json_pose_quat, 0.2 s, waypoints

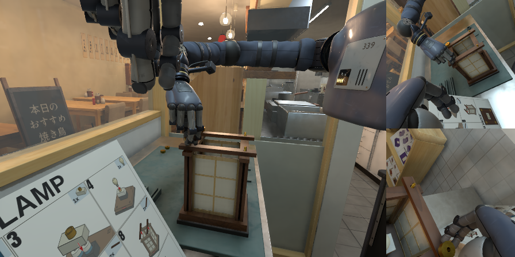R 511 58 240, 1 0 -100, -39 92 0, 17, tips 14 29 124, 25 61 125, 6 61 125, -10 43 56, -22 41 51. L 520 370 384, 0 0 -100, 0 100 0, 20, tips 15 -29 124, 24 -65 125, 6 -64 125, -10 -40 66, -21 -39 60. Base. Camera 482 520 380, 4 -97 -24, -100 -5 2
{"right": {"position": [0.511, 0.058, 0.240], "rotation": [0.003, -0.199, 0.980, -0.001], "gripper": 0.017, "thumb": [0.014, 0.029, 0.124], "index": [0.025, 0.061, 0.125], "middle": [0.006, 0.061, 0.125], "ring": [-0.010, 0.043, 0.056], "little": [-0.022, 0.041, 0.051]}, "left": {"position": [0.520, 0.370, 0.384], "rotation": [0.000, -0.001, -1.000, 0.001], "gripper": 0.020, "thumb": [0.015, -0.029, 0.124], "index": [0.024, -0.065, 0.125], "middle": [0.006, -0.064, 0.125], "ring": [-0.010, -0.040, 0.066], "little": [-0.021, -0.039, 0.060]}, "base": [0.000, 0.000, 0.000]}

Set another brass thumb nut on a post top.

{"right": {"position": [0.511, 0.057, 0.239], "rotation": [0.003, -0.009, 1.000, -0.002], "gripper": 0.002, "thumb": [0.017, 0.044, 0.120], "index": [0.023, 0.053, 0.123], "middle": [0.006, 0.054, 0.122], "ring": [-0.010, 0.042, 0.056], "little": [-0.021, 0.041, 0.051]}, "left": {"position": [0.521, 0.370, 0.384], "thumb": [0.015, -0.029, 0.125], "index": [0.023, -0.064, 0.126], "ring": [-0.010, -0.040, 0.065], "little": [-0.021, -0.039, 0.059]}}
